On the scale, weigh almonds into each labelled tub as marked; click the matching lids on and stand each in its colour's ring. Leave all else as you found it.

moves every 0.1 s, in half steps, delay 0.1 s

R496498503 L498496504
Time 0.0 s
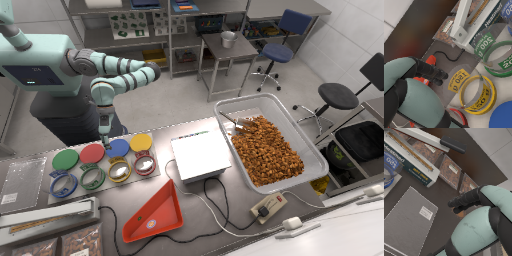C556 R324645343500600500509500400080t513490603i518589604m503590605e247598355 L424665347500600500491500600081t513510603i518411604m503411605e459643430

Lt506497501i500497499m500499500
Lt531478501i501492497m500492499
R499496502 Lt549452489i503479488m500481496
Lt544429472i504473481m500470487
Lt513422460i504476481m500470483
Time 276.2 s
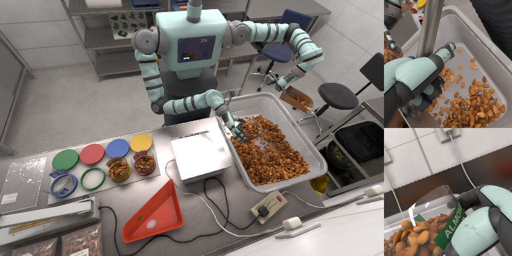C556 R569658357589540477478494403080t511488602i518587605m503585605e471675403 L622652416518598511589479541000t558423568i519462548m505463545e642614490

R539496516485498515500e539480496
R524494510482498517500e524476481
R510492507477500522500e512472470
R502492505475500525500e508476472
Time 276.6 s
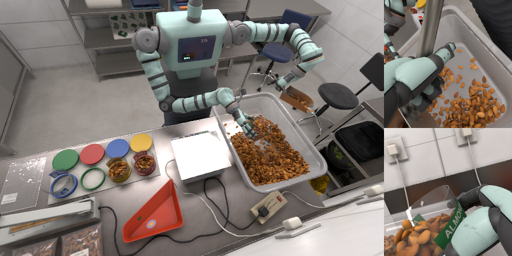C556 R581658361585546473480481404080t511488602i517587605m503585605e480671402 L622653416518598511589479541000t558423568i519462548m505463545e642614490

R500492504475500525500e508480481
R499492506473500524500e509484487
R501492507473500524500e509484487
R501492507473500524500
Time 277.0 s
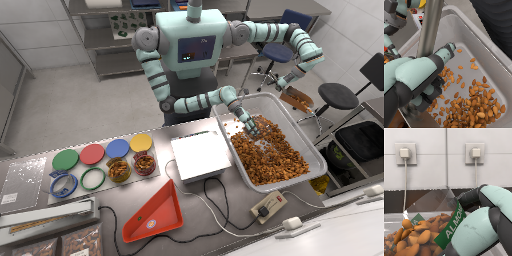C556 R582658362575555463485459410080t512488602i517587605m503585605e481666397 L622652416518598511589479541000t558423568i519462548m505463545e642613490

R500492504472500526500
R500492504475498525500
R499494506475498525500
R499494506473500524500
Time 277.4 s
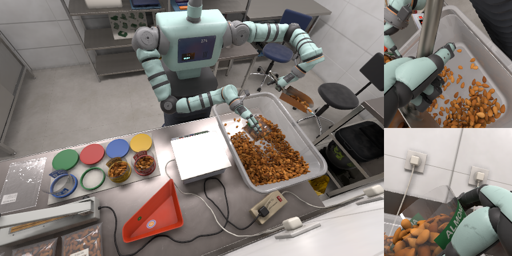C556 R582657362563560451495440420080t512488602i517587605m503585605e483663395 L622653416518598511589479541000t558423568i519462548m505463545e642614490

R500494504474500523500e511480488
R502494505477500522500
R500494504480500521500
R499494506481500519500
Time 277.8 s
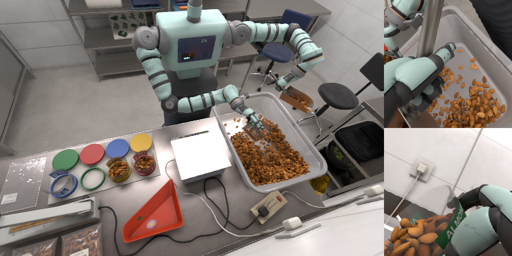C556 R583657362554560441506427432080t512487602i517587605m503585605e484660393 L622652416518598511589479541000t558423568i519462548m505463545e642613490

R499496506482500517500
R500496504483500516500
R500494504484500514500
R500496504486500513500e507484490
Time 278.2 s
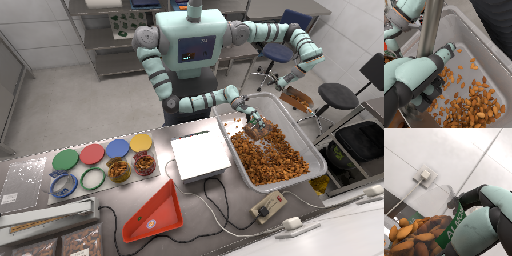C556 R583657363544557431519419444080t513487602i517587605m503585605e486658392 L622652416518598511589479541000t558423568i519462548m505463545e642614490

R498496504486500513500
R498496504487500511500
R498496504490500510500
R499496506490500510500
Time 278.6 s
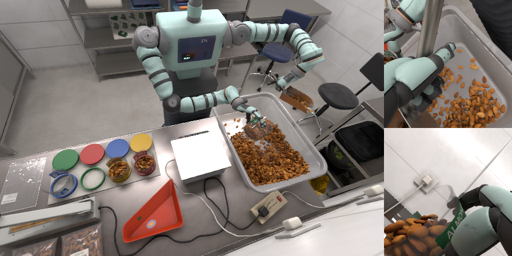C556 R583657363539554426526416452080t513487602i517587605m503584605e486655390 L622653416518598511589479541000t558423568i519462548m505463545e642614490

R499496506488500510500
R498496504488500510500
hold
hold
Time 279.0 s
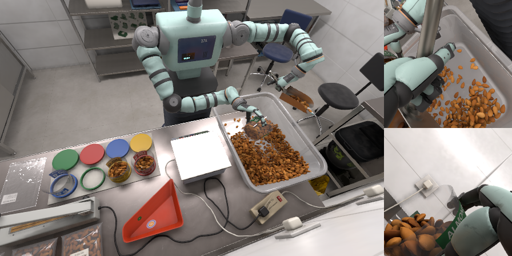C556 R584657364534550421533414460080t513487602i517587605m503584605e487654389 L622652416518598511589479541000t558423568i519462548m505463545e642614490

hold
hold
R496496503499500502500
hold
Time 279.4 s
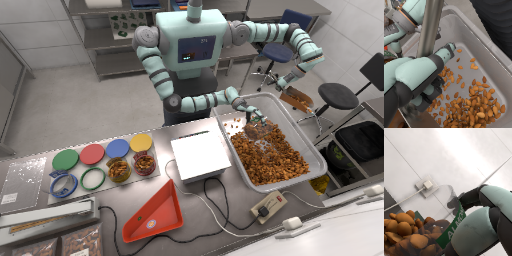C556 R584657363534550420534414461080t513487602i517587605m503584605e487654389 L622652416518598511589479541000t558423568i519462548m505463545e642614490

hold
R496494500511500488500
R494494499524500476500
R494496499528500474500
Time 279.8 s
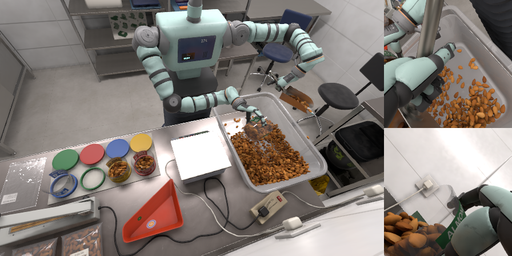C556 R583657363535552422532415458080t513487602i518587605m503584605e487655390 L622653416518598511589479541000t558423568i519462548m505463545e642614490

R494496499525500475500e494510506
R492498498525500475500
R492496498526500473500
R492496498526500473500
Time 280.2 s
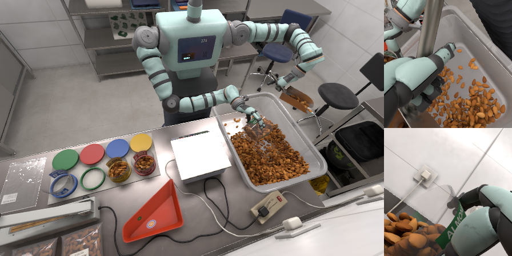C556 R583657363546559433516421441080t513487602i518587605m503584605e485658392 L622652416518598511589479541000t558423568i519462548m505463545e642614490

R492496498525500475500
R492498498525500475500e494510506
R492498498528500474500
R493498496528500474500
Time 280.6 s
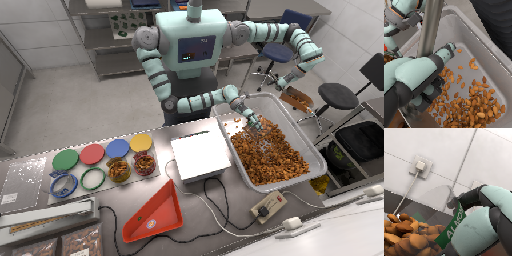C556 R582657363558560446501433426080t513487602i518587605m503584605e484662394 L622652416518598511589479541000t558423568i519462548m505463545e642614490

R493498496525500475500
R494498499525500475500
R494498499525500475500e495512509
R492498498526500473500
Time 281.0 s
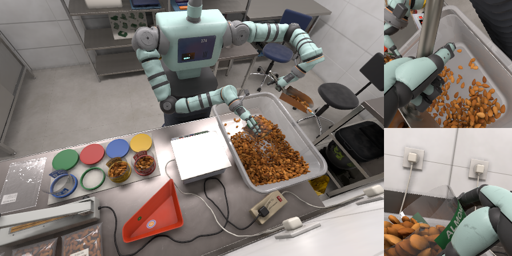C556 R582658362568559456491448415080t512487602i518587605m503584605e482665397 L622652416518598511589479541000t558423568i519462548m505463545e642614490

R492498498528500474500
R494498499527500476500
R494500499525500475500e495510509
R494500499526502473500
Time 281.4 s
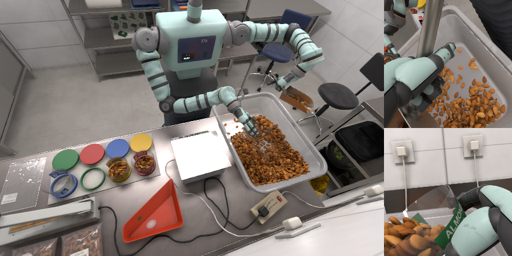C556 R582658362580551469482472406080t512488602i518587605m503585605e480668399 L622652416518598511589479541000t558423568i519462548m505463545e642614490

R494500499526502473500
R496500500525500475500
R496502500527500476500e494508508
R494500499528500474500
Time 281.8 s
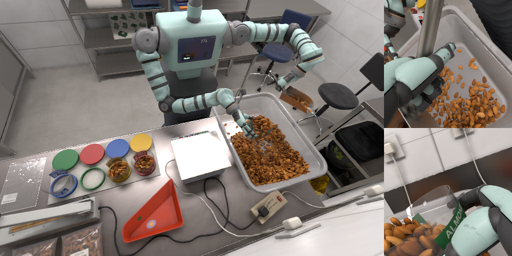C556 R581659361588541477478492403080t512488602i518587605m503585605e479671402 L622652416518598511589479541000t558423568i519462548m505463545e642614490

R494502499526500473500
R495502502525500475500
R496502503527500476500
R497500501526500473500e493504505
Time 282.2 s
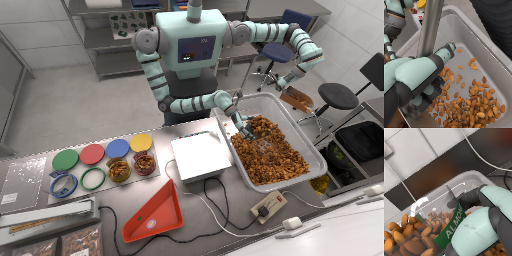C556 R581660361595527484479516404080t511488602i518587605m503585605e478674405 L622652416518598511589479541000t558423568i519462548m505463545e642614490

R491502500524500476500
R467498494e472506494
R441494487500500500500e451508485
R425492483489500508500e439508483
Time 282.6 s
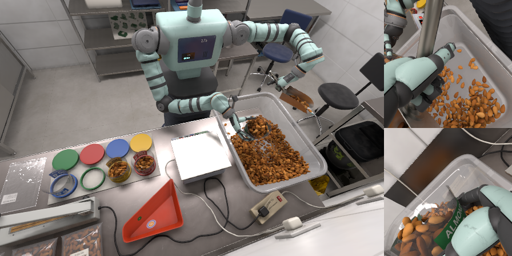C556 R579660360598513488484537409080t511488602i518587605m503585605e474676406 L622653416518598511589479541000t558423568i519462548m505463545e642614490

R416492480484500512500e432504482
R414490479485500515500e428500482
R414490479485500515500e426494481
R416490480484500514500e423490484
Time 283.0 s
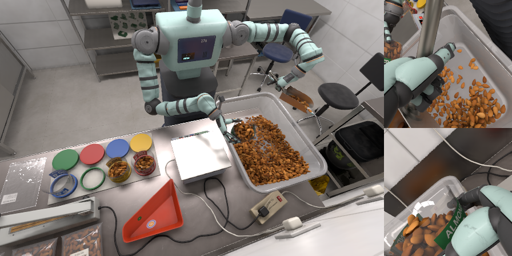C556 R561660356597520486481527406080t511488602i518587605m503585605e459677402 L622652416518598511589479541000t558423568i519462548m505463545e642614490

R414492479483500516500e422486485
R414492479484500514500e420482489
R414492479485500515500e421478492
R416492480485500515500e421474494
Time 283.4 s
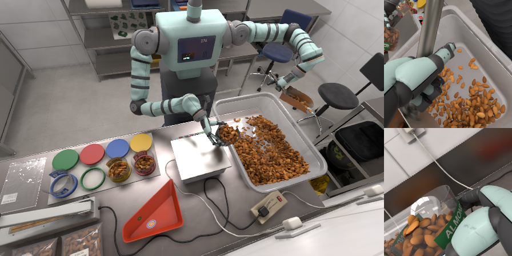C556 R545659352595528484479515403080t511488602i518587605m503585605e441674399 L622653416518598511589479541000t558423568i519462548m505463545e642614490

R424498482486500513500e428474500
R443516488488500510500e444486511
R465534493493500505500e466498518
R484548496e483510523
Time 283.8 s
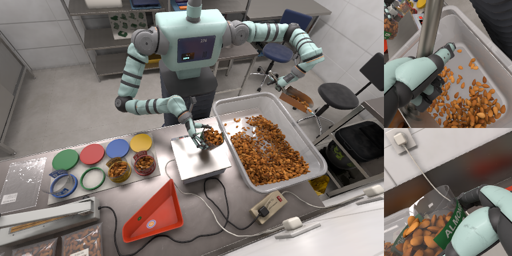C556 R527660347591536480478501402080t511488602i518587605m503585605e426669400 L622652416518598511589479541000t558423568i519462548m505463545e642614490

R496552500e497516523
R498542504e501514519
R496528503e501510514
R496512503e502504505
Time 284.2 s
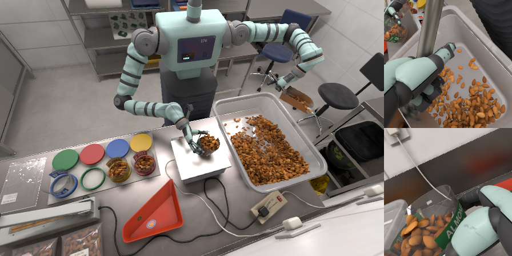C556 R525671346591536480478500402080t512488602i518587605m503585605e424672405 L622653416518598511589479541000t558423568i519462548m505463545e642614490

hold
hold
hold
R499498502
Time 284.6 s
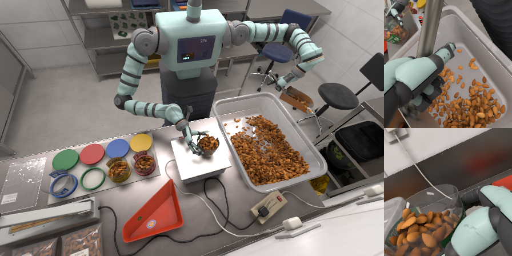C556 R525673346591536480478500402080t513488602i518587605m503584605e423672406 L622652416518598511589479541000t558423568i519462548m505463545e642614490

R499500502i500488502m500495500
Rt500509502i500494501m500499499
Rt499497499i500507496m500511495
Rt500486492i500518490m500521490
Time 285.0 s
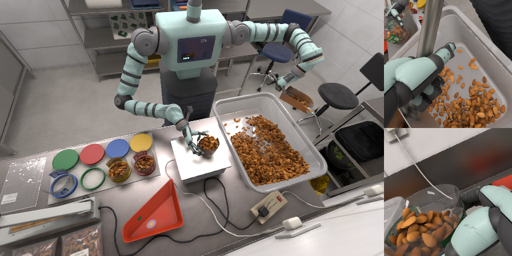C556 R525673346591536480478500402080t513488602i518586605m503584605e424673406 L622652416518598511589479541000t558423568i519462548m505463545e642614490

Rt502483490i500519488
Rt500485489i500516489m500513493
Rt499493494i500508494m500507495
Ri500503498
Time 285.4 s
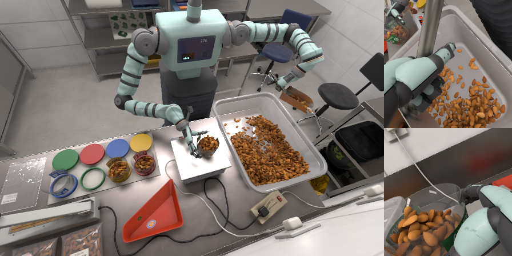C556 R525673346591536480478500402080t514473594i518605594m503604596e424673406 L622652416518598511589479541000t558423568i519462548m505463545e642614490

hold
R479490505
R453478511
R438470514
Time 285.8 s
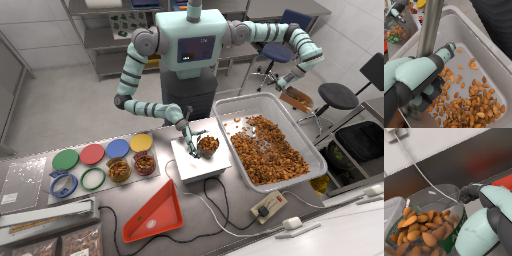C556 R525673346591536480478500402080t513471592i518608592m503608593e422672406 L622652416518598511589479541000t558423568i519462548m505463545e642614490

R438466514
R450444512e451458494
R464418508e461448475
R478418504497496505500e471444464
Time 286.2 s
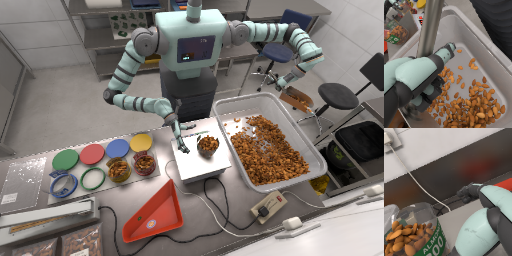C556 R512664349591536480478500402080t512471592i518608592m503608592e410665408 L622652416518598511589479541000t558423568i519462548m505463545e642614490

R485434499491492513500e477442463
R489454494485490519500e480440465
R493472492484486526500e483440468
R496482491482484529500e488442471
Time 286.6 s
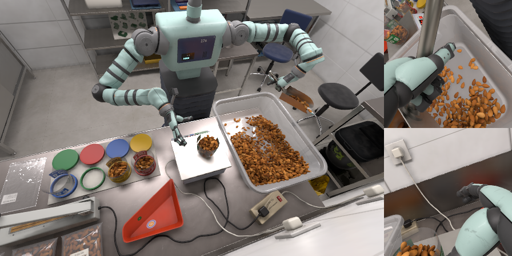C556 R508650349588543481483492402080t512471592i518608592m503608592e404653400 L622653416518598511589479541000t558423568i519462548m505463545e642614490

R497484489480484528500e489444474 Le500508496
R497484489480484528500
R496484491482484529500
R498484492482484529500
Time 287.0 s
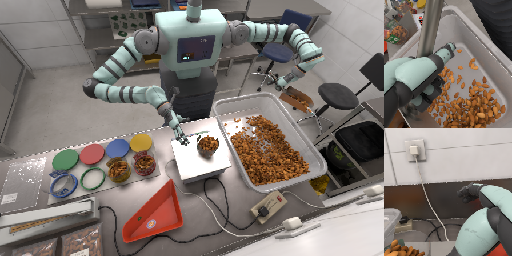C556 R507648347580557484496478402080t512471592i518608592m503608592e402640394 L622652416518598511589479541000t558423568i519462548m505463545e642615490

R498484492480484528500
R496484491480484528500
R496484491482484529500
R498484492482484529500
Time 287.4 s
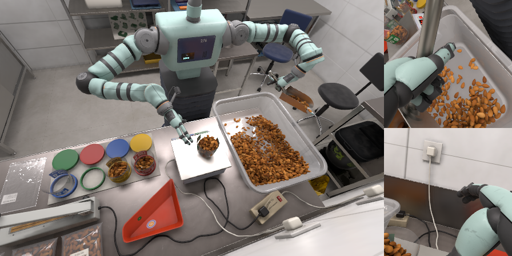C556 R507645344566573483517464408080t512471592i518608592m503608592e402630390 L622652416518598511589479541000t558423568i519462548m505463545e642615490

R498484492483484527500
R498484492483484527500
R498486492480484528500
R498486492480484528500
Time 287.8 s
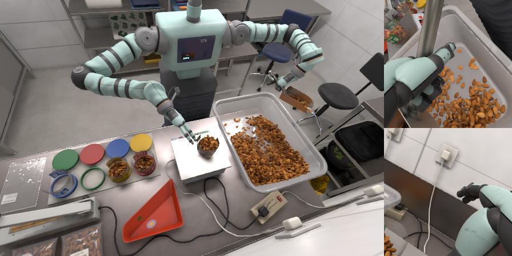C556 R506643342551584480536458417080t512471592i518608592m503608592e403621387 L622652416518598511589479541000t558423568i519462548m505463545e642615490

R497486494482484529500
R489484494485484528500
R475480496490482524500
R449474498497476519500
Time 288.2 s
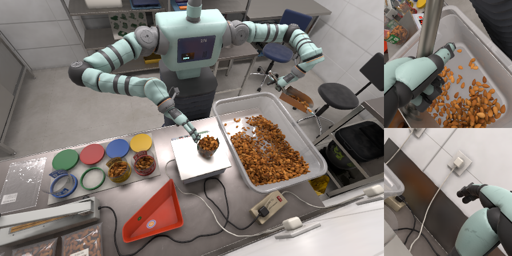C556 R505641340537589474553457427080t512471592i518608592m503608592e404614386 L622652416518598511589479541000t558423568i519462548m505463545e642615490

R422468501506470514500
R403462503514470512500
R397458502515470510500
R395458501516468508500
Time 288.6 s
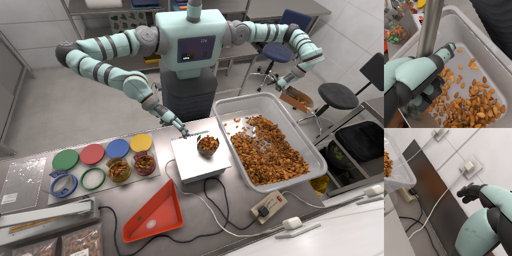C556 R489635339528595483573468440080t512471592i518608592m503608592e395600396 L622652416518598511589479541000t558423568i519462548m505463545e642615490

R394458503518466509500
R396458503519466510500
R398458504519466510500
R409464506516470508500
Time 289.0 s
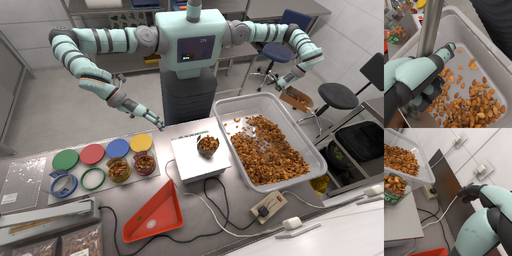C556 R469627340524597498586478454080t512471592i518608592m503608592e391595405 L622652416518598511589479541000t558423568i519462548m505463545e642615490

R425470505514474508500e506536476
R434472505513476509500e513580455
R444486502510484507500e513582459
R470498502e506544480
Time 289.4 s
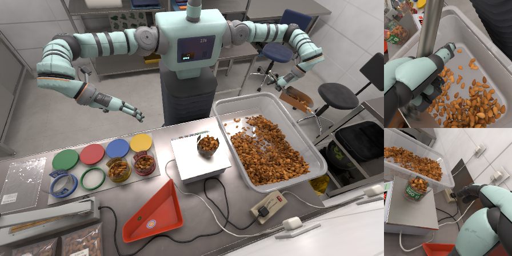C556 R449618341516598514596488475080t512471592i518608592m503608592e392602401 L622652416518598511589479541000t558423568i519462548m505463545e642615490

hold
hold
hold
R499498502
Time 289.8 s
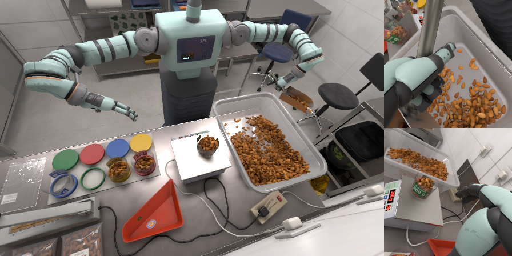C556 R446618341515597517597489477080t512471592i518608592m503608592e392607399 L622652416518598511589479541000t558423568i519462548m505463545e642615490

hold
R501498503e505512491 Le500502500
Re509532487
R498496504e513538480
